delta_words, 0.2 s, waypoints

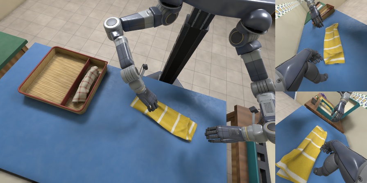R 117 696 282, 0 100 0, 86 0 -51, 67, tips 15 6 124, 21 88 126, 4 88 125, -12 89 122, -27 87 110. L 460 676 111, 0 100 0, 99 0 -11, 50, tips 15 -14 125, 21 -80 125, 4 -80 125, -12 -80 122, -28 -82 109. Base. Camera 817, 8 89 44, 100 -9 0

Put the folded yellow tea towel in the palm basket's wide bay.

R right 14 down 8 near 4 close 1t500500500i500500500m500500500r500500500l499504499 L right 0 open 1t500500500i500500500m500500500r500500500l500500500 B500500500
